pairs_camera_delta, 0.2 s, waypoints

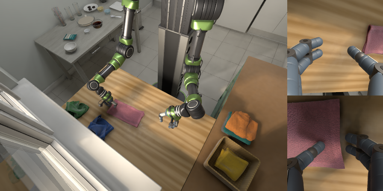R -247 76 1164, 15 55 82, -89 -29 35, 35, tips 0 -27 146, 12 26 147, -12 26 146. L 138 166 909, -24 58 78, -89 -45 7, 44, tips 0 31 146, 12 -30 147, -12 -30 147. Base. Camera 1833, -7 -53 -85

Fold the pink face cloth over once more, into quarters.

R: position x=+1 y=+2 z=+3 grip=-1 thumb thumb_x=+0 thumb_y=+0 thumb_z=+0 index index_x=+0 index_y=+0 index_z=+0 middle middle_x=+0 middle_y=+0 middle_z=+0 | L: position x=+0 y=+0 z=+0 grip=+1 thumb thumb_x=+0 thumb_y=+0 thumb_z=+0 index index_x=+0 index_y=+0 index_z=+0 middle middle_x=+0 middle_y=+0 middle_z=+0
